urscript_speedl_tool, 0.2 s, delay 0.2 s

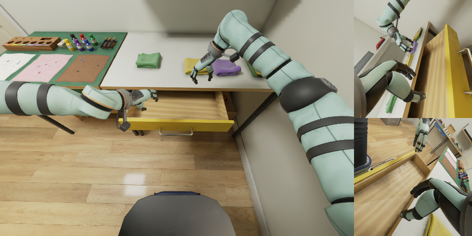R 116 358 429, 21 98 0, -98 21 -2, 45, tips 12 10 105, 18 68 105, 3 68 105. L -110 375 306, 9 94 33, -73 29 -62, 45, tips 13 -11 104, 18 -68 106, 3 -68 105. Base. Head 0 41. Camera 1225, 0 84 54, 100 0 0

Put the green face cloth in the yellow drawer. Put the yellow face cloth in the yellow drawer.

speedl(in_tool([-0.009, 0.027, -0.002, 0.00, 0.02, 0.04]), a=5) # right
rq_move(112) # right
set_thumb([0.000, 0.000, 0.000]) # right
set_index([0.000, 0.000, 0.000]) # right
set_middle([0.000, 0.000, 0.000]) # right
speedl(in_tool([-0.084, -0.028, -0.022, -0.36, 0.05, 0.39]), a=5) # left
rq_move(111) # left
set_thumb([0.000, 0.000, 0.000]) # left
set_index([0.000, 0.000, 0.000]) # left
set_middle([0.000, 0.000, 0.000]) # left
set_base([0.000, 0.000, 0.00])
set_head([0.00, 0.00])
